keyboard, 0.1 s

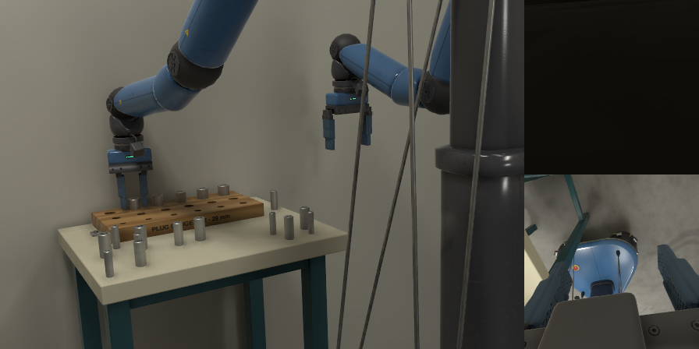R 200 218 1480, 0 100 0, 90 0 44, 94. L -308 310 1352, 0 100 0, 97 0 23, 36. Base. Camera 358, -1 19 98, 100 5 0

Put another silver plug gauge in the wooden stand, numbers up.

L> r7
